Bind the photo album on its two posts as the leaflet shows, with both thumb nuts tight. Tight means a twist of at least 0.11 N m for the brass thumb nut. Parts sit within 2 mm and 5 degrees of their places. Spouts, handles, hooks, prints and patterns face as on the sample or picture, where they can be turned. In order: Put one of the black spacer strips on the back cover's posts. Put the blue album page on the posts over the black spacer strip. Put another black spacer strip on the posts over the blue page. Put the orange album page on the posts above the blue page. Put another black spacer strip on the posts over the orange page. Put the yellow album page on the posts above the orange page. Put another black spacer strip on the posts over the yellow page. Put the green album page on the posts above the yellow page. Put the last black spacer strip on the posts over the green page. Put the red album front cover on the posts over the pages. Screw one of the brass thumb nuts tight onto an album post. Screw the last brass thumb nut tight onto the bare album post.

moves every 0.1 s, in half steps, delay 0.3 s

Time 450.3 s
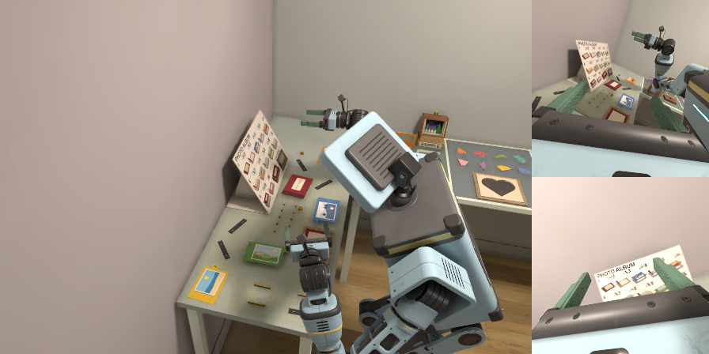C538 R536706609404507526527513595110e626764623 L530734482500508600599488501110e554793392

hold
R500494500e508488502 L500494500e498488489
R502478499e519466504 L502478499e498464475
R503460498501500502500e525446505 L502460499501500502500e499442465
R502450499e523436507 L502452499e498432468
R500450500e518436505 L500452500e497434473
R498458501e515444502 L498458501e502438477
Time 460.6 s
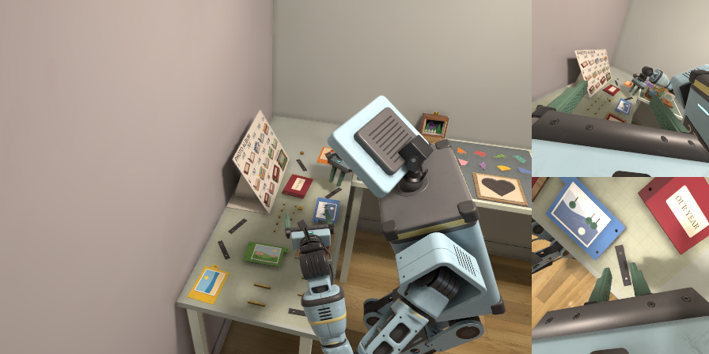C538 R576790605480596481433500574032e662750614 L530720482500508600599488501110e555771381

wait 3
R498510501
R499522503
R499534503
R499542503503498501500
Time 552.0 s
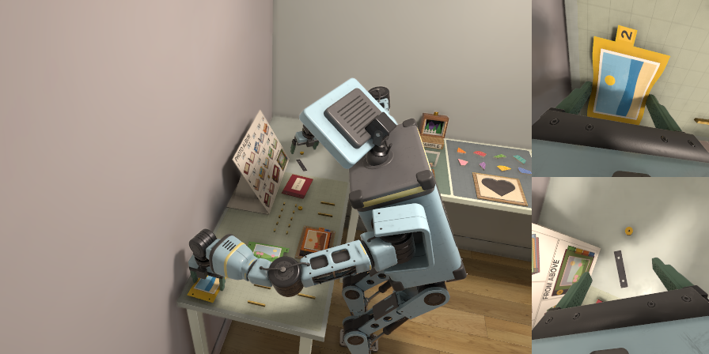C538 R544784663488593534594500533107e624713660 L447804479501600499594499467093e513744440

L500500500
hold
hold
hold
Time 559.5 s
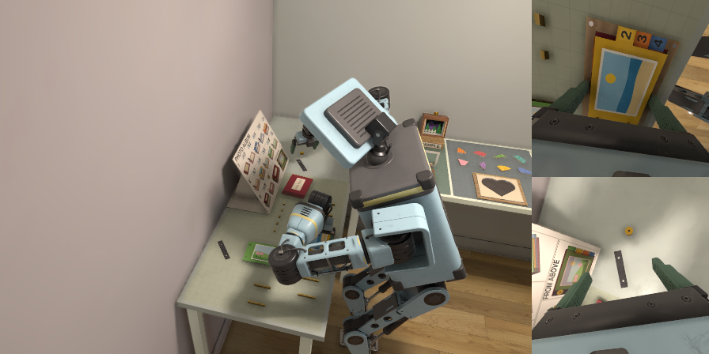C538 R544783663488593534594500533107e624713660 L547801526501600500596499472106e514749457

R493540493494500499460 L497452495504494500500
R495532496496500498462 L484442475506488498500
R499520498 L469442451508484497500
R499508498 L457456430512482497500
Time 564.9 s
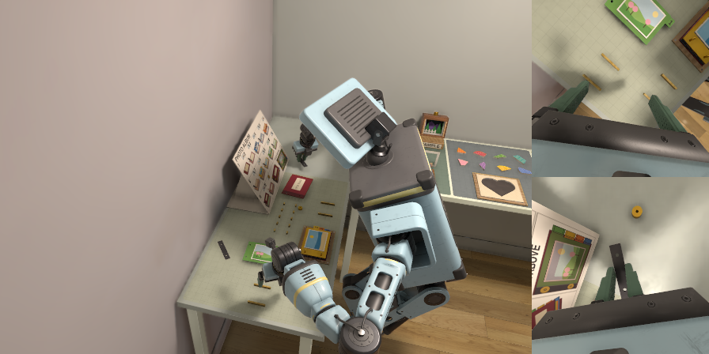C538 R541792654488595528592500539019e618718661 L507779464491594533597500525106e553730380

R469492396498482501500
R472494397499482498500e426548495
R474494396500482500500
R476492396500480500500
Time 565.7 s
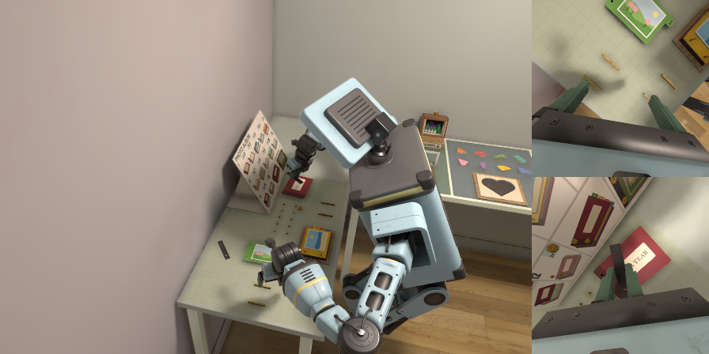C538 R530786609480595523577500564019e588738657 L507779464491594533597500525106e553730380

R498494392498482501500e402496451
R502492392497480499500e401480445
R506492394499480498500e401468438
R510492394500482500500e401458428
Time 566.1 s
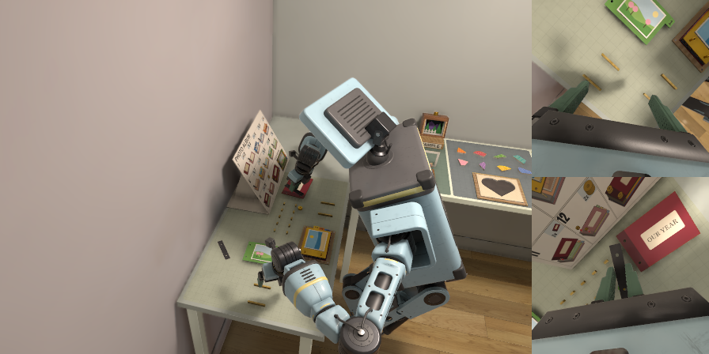C538 R528785586477595520568501574019e567743647 L507779464491594533597500525106e553730380

R514494392498482501500e407450417
R517494394497482499500e416442409
R520492394499482498500e422434400
R523492395499480498500e434446390
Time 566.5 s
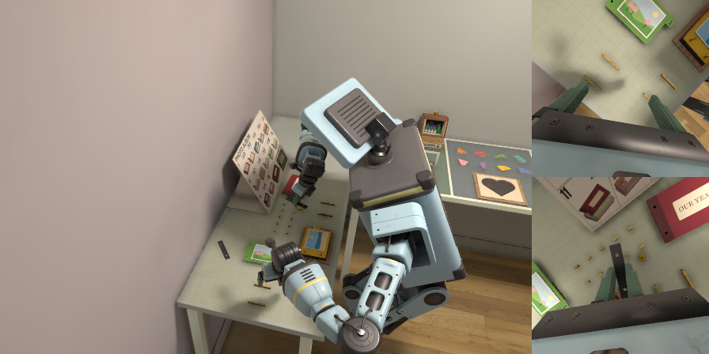C538 R530783565474595517558501582019e550737635 L507779464491594533597500525106e553730380

R526494396499480498500e449476390
R529494396499480498500e459490388
R526496396498482501500e467474386
R525506398498482501500e478478391
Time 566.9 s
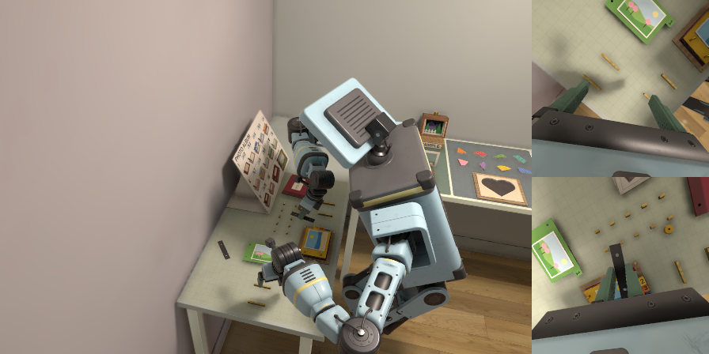C538 R535782543472595513546501589019e533725614 L507779464491594533597500525106e553730380

R523516407500482500500e486498404
R520532430499484498500
R511542455497488499500
R505536478498492501500
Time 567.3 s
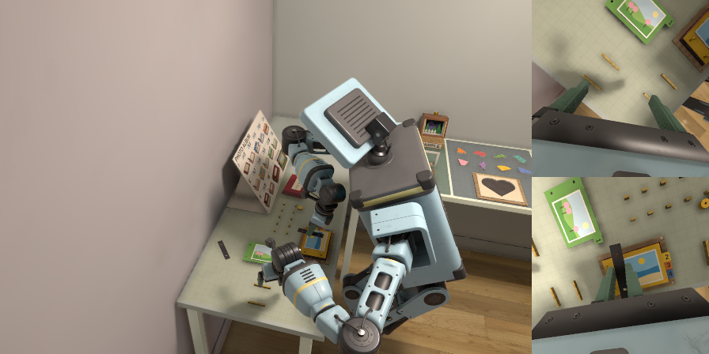C538 R541783518471595509531501595019e525721583 L507779464491594533597500525106e553730380

R501524494
R500516500
R500508500
hold
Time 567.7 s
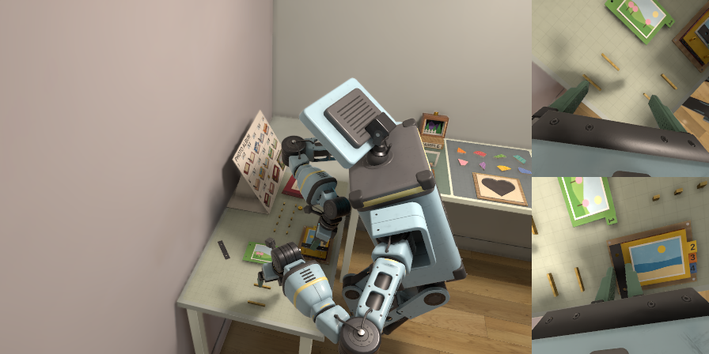C538 R543790512470595507525501597019e525726577 L507779464491594533597500525106e553730380

hold
R500500500
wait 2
R497508502501500497500
R496514505501500494500
R498514504
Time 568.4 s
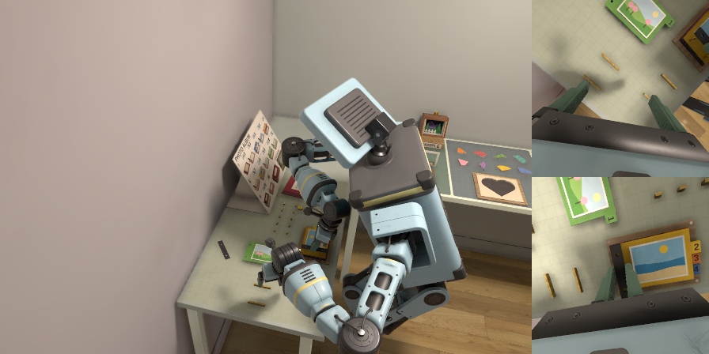C538 R543791512470595507525501597019e525727577 L507779464491594533597500525106e553730380

R498510501
hold
hold
hold
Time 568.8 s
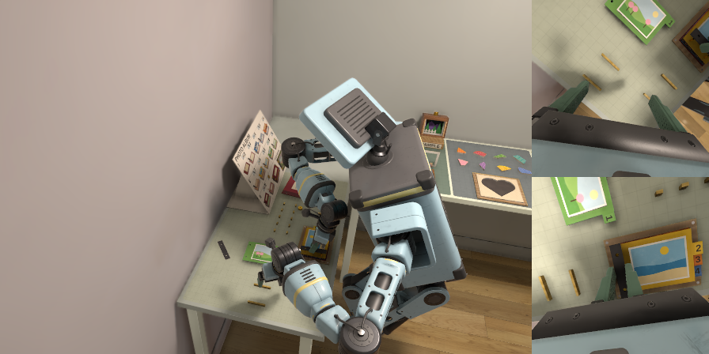C538 R542794512472596507525500597019e526728578 L507779464491594533597500525106e553730380

R500500500
R500504500
R500506500
R500506500
R500508500
R500510500
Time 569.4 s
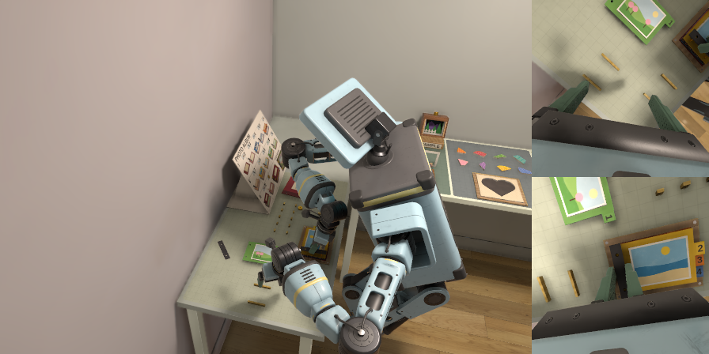C538 R542795512472596507525500597019e526729578 L507779464491594533597500525106e553730380

R500510500
R500510500
R502510499
R500510500
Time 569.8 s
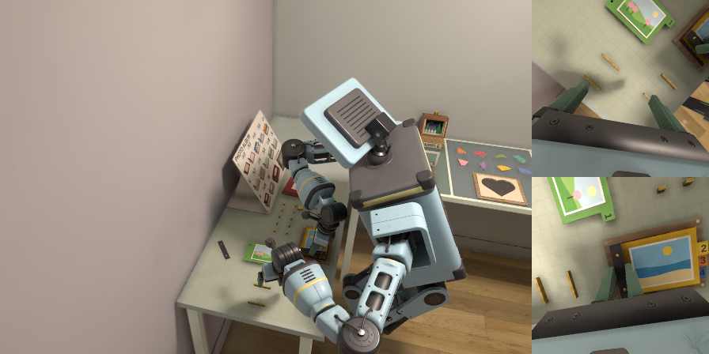C538 R542797512472596507525500597019e526730578 L507779464491594533597500525106e553730380

R500508500
hold
hold
hold
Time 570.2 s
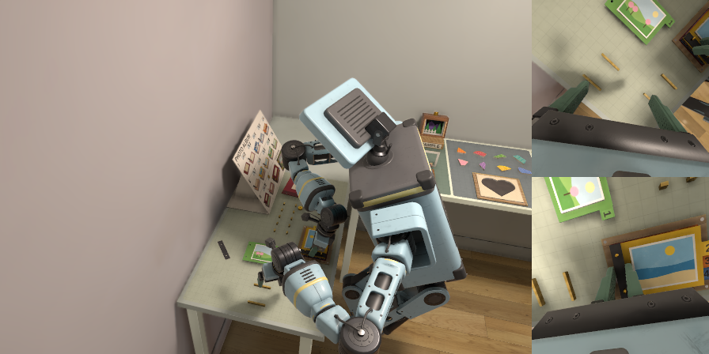C538 R542799512472596507525500597019e526731578 L507779464491594533597500525106e553730380

R500500500500500500504
hold
hold
hold
hold
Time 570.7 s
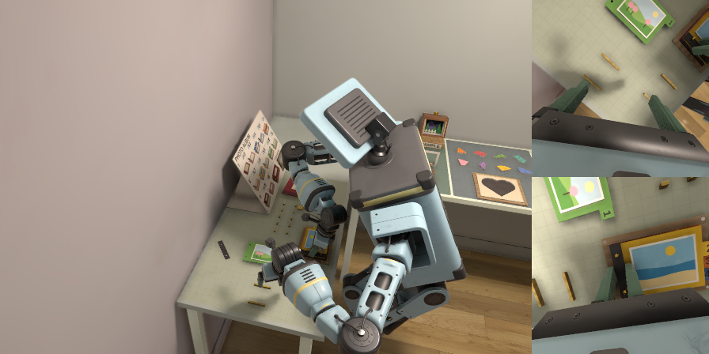C538 R542799512472596507525500597023e526731578 L507779464491594533597500525106e553730380

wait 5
R500492500
R500482500500500500540
R497466499499500498540
R488452500500500496540e497468514
R461448501499500491540e498464527
R432452501497500488540e500470540
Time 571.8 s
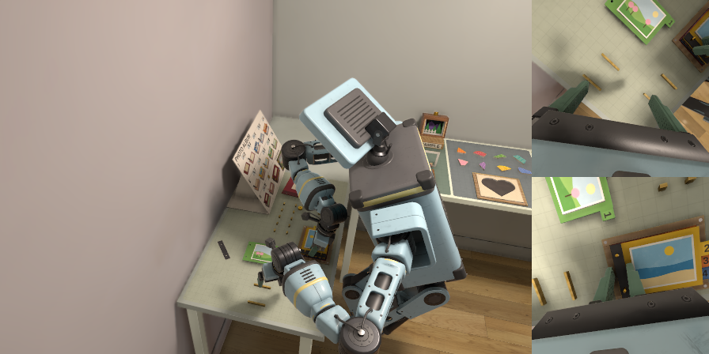C538 R542796512472596507525500597031e526729578 L507779464491594533597500525106e553730380

R411466502496500486540e501482539
R401478504496498486529
R395488503496498486500
R395496503496500486500
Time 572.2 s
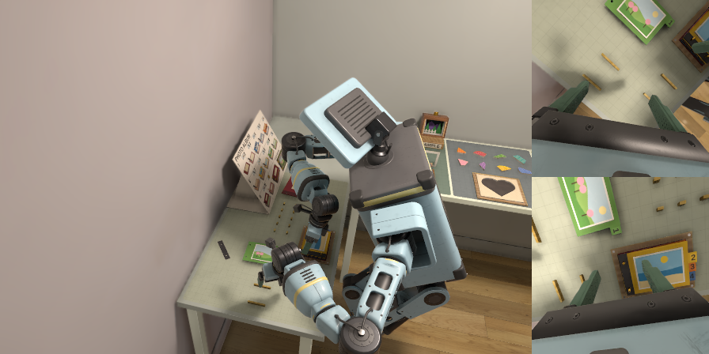C538 R532786512479598505525500597088e526723586 L507779464491594533597500525106e553730380

R397506502496500486500
R402516503496498486500
R426530503497498488500
R449538502497500492500
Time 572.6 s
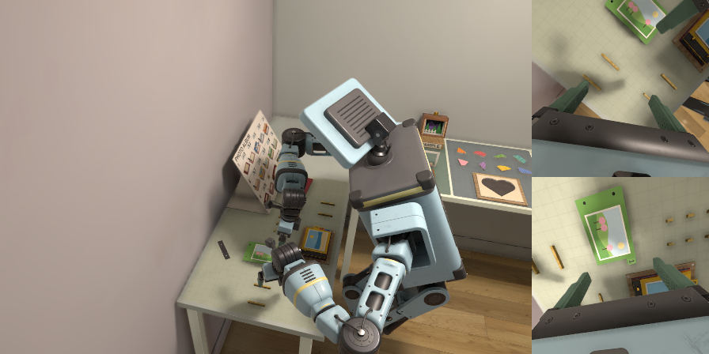C538 R509784513491600503525500597110e526724588 L507779464491594533597500525106e553730380

R474538500498500497500
R492528498499500498500
R499518498
R500510500
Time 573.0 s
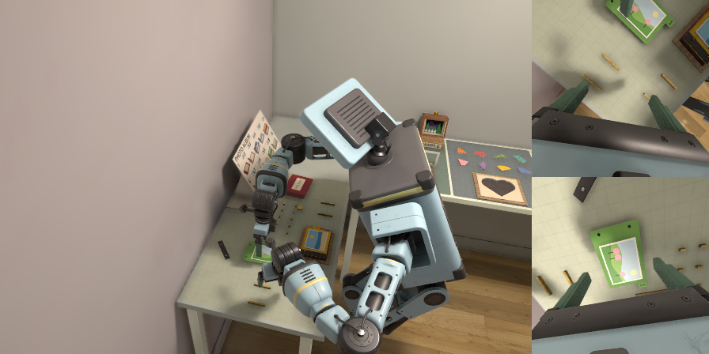C538 R494790514499600500524500597110e526729584 L507779464491594533597500525106e553730380

hold
hold
hold
hold
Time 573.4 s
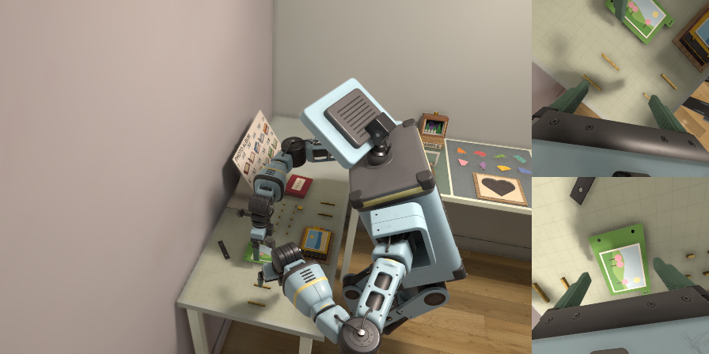C538 R494794513500600500524500597110e526731584 L507779464491594533597500525106e553730380

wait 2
R506508501500498500500
R511516502
R511524502502498499500
R508528502502496499500
R506528501
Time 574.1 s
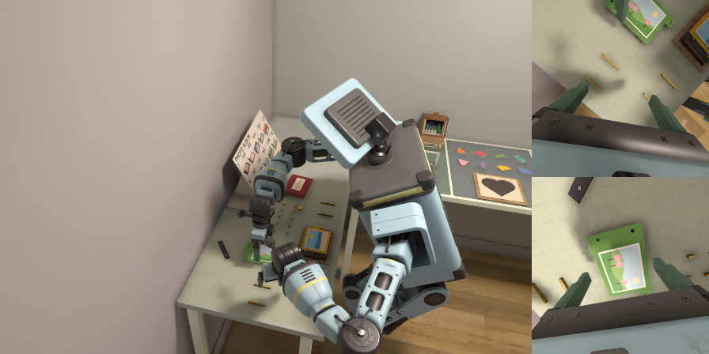C538 R495795514500600500523500597110e526731584 L507779464491594533597500525106e553730380

R503522501
R500516500
R500512500
hold
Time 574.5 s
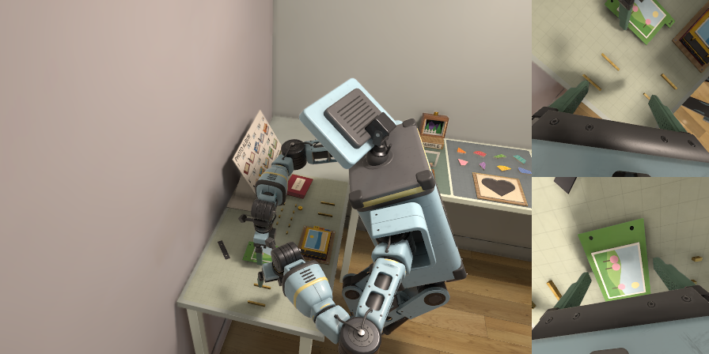C538 R496800514500600501521499598110e526734584 L507779464491594533597500525106e553730380

hold
hold
R500500500500500500486
hold
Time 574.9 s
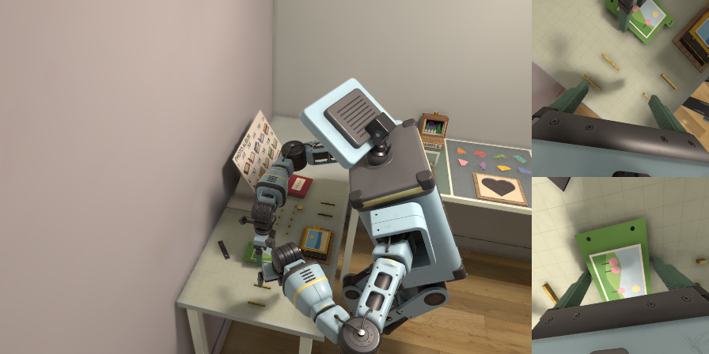C538 R496802514500600501522499598110e527735584 L507779464491594533597500525106e553730380

hold
hold
R500496500
R500492500
R500488500
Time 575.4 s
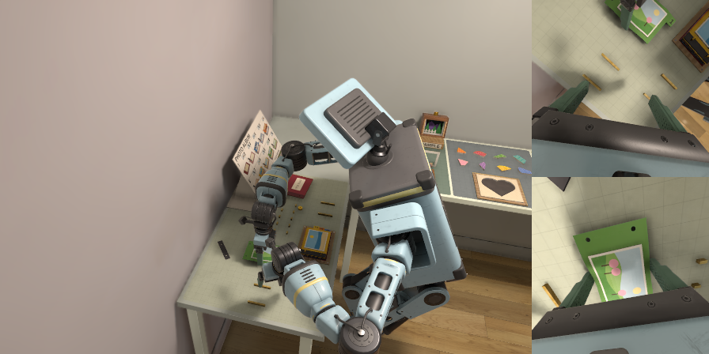C538 R496802514500600501522499598096e527735584 L507779464491594533597500525106e553730380

R500486500
R500488500
hold
hold
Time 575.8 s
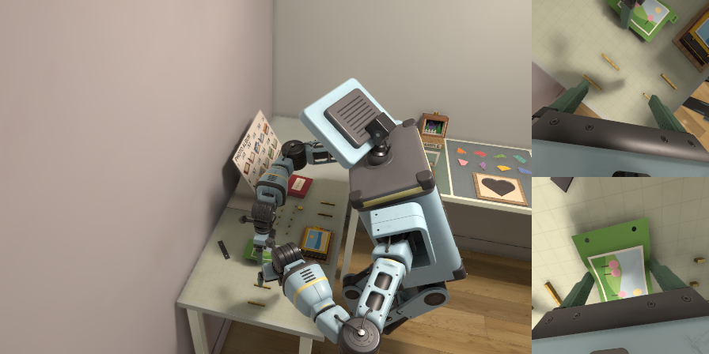C538 R496800514500600501522499598096e526734584 L507779464491594533597500525106e553730380

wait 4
R500492500500498500500
R502484499500494500500
R506476501500486500500
R511472502500480500500
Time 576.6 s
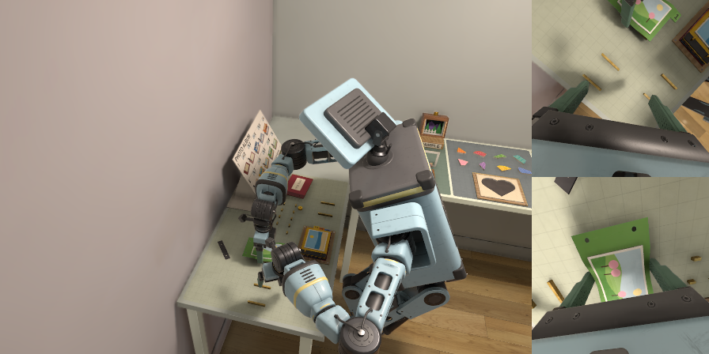C538 R496799514500600501521499598096e526733584 L507779464491594533597500525106e553730380

R521470508500472500500
R533468510500466500500
R542472514500464500500
R549480514500462500500
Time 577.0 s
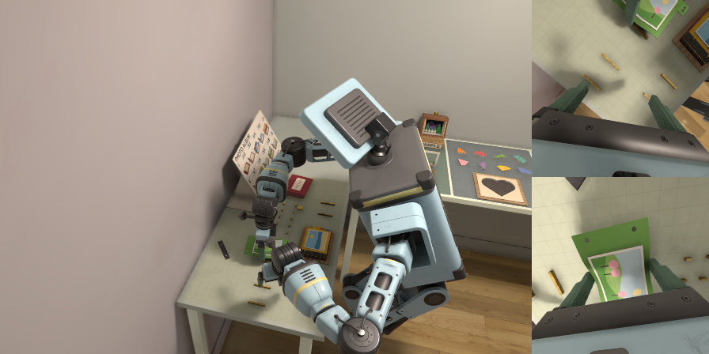C538 R498794514500600501509499600096e526730587 L507779464491594533597500525106e553730380

R550486515500462500500e504484528
R551488517500462500500
R553492516500462500500
R553496516501462497500
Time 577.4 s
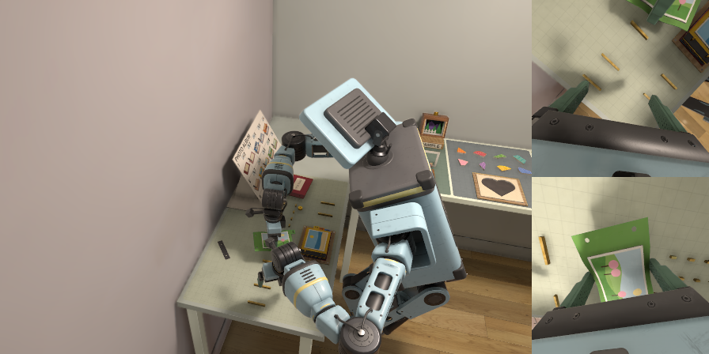C538 R508788517499600501481499598096e527727593 L507779464491594533597500525106e553730380

R553494516501462497500
R553496516500462500500
R553496516500462500500
R553496516502462499500
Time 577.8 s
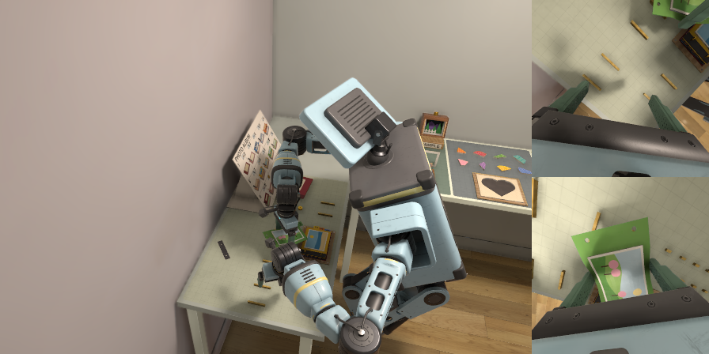C538 R519787521500600500454499589096e528725598 L507779464491594533597500525106e553730380

R553498516502462499500
R550500515500462500500
R553504516500462500500
R553510516500464500500
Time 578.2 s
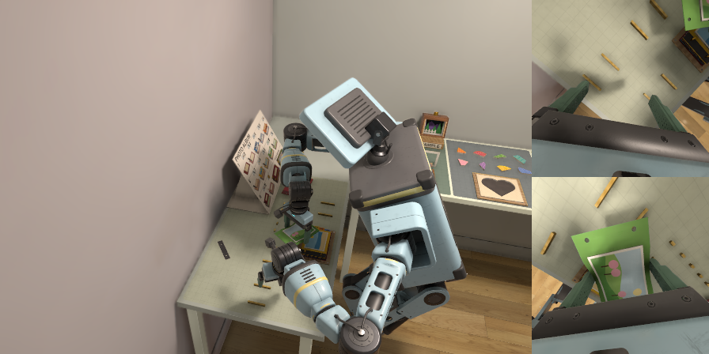C538 R531786525499600501430499572096e529725602 L507779464491594533597500525106e553730380

R549516514501464497500e502502506
R544522512501464497500
R533528510500468500500
R519532507500472500500
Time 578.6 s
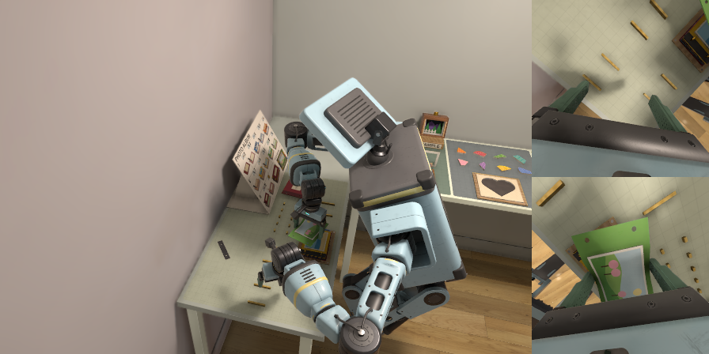C538 R542787528499600500413499549096e530725604 L507779464491594533597500525106e553730380

R509528503500482500500
R503520501500490500500
R500514500
R500508500
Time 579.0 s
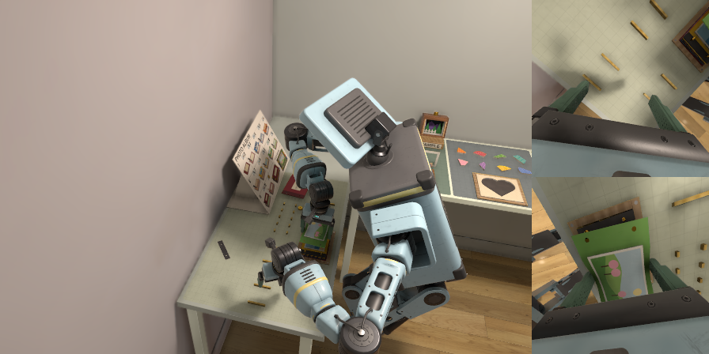C538 R548793530499600500404499528096e530728605 L507779464491594533597500525106e553730380

R500504500
hold
hold
hold
